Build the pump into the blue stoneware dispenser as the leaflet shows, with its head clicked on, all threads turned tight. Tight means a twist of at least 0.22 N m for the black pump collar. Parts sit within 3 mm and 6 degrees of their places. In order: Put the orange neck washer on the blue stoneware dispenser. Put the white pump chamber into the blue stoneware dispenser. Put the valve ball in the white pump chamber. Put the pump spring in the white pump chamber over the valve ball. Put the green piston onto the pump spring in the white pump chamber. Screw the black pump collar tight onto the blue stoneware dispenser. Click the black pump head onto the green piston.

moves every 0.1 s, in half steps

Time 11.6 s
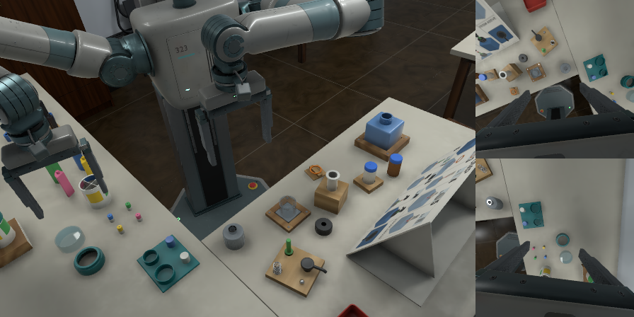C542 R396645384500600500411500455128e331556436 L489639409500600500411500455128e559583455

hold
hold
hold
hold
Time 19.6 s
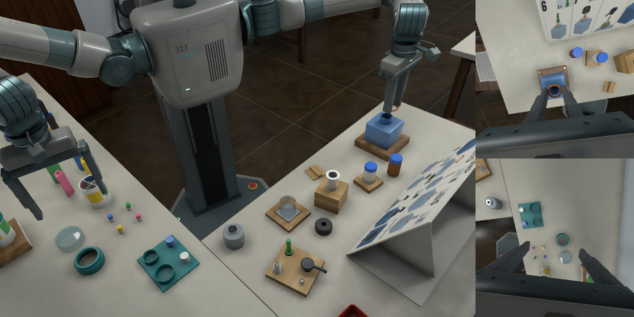C542 R395646384500600500411500455128e331556436 L598670479499600499424499435036e614613563

hold
hold
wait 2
L496498498
hold
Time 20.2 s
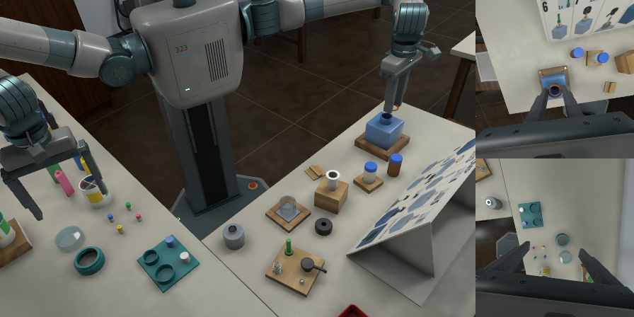C542 R395646384500600500411500455128e331556436 L598670479500600500424499435036e614613563

hold
hold
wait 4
L495512509
L492526515
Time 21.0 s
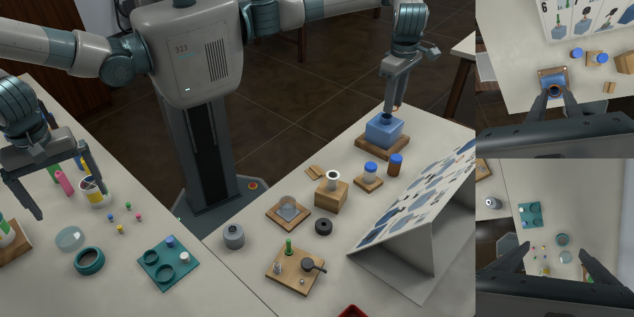C542 R395646384500600500411500455128e331556436 L598670479500600500424499435036e614613562

L488540521
L488544521
L492540517
L495532509
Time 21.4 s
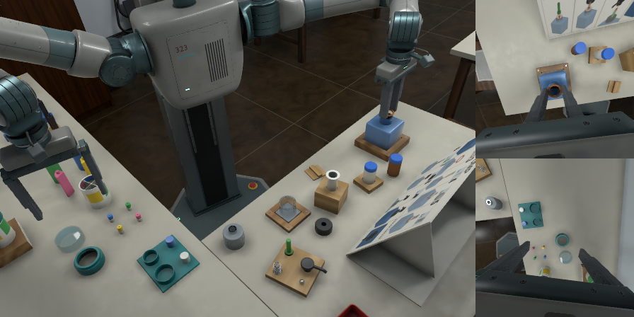C542 R395645384500600500411500455128e331556436 L597677482500600500424499435036e614615565

hold
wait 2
L500498502
hold
hold
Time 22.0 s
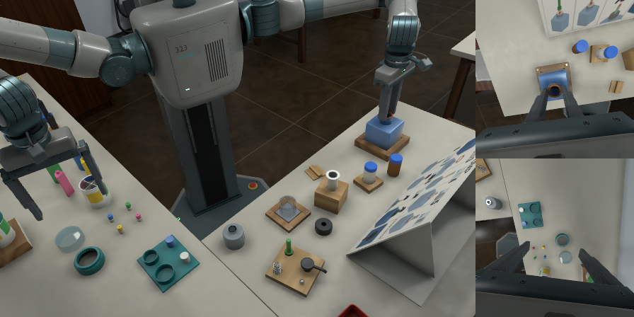C542 R395646384500600500411500455128e331556436 L596679482500600500424499435036e614615566

hold
L500498502500500500510
hold
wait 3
L498488500
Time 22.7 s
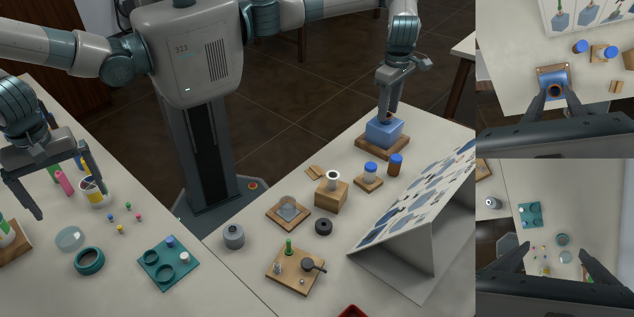C542 R395646384500600500411500455128e331556436 L597679482500600500424499435046e614615566

L494476497
L478464477
L455460453
L432466428
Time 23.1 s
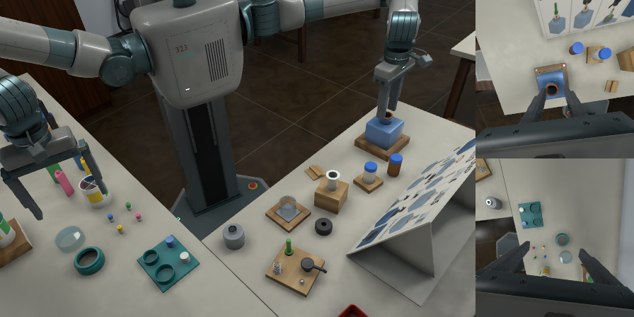C542 R395645384500600500411500455128e331556436 L595675481500600499424499435046e615614562

L418476410500500500504
L411484401e506484360
L409490399e500482359
L407494399
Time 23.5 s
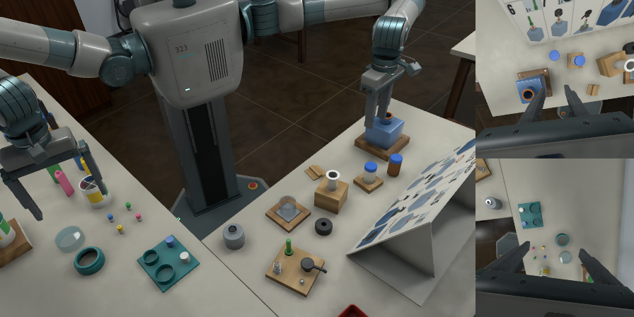C542 R395646384500600500411500455128e331556436 L583672467500600500424500435050e616612542

L407496401
L407498399
L407498399
L407500399
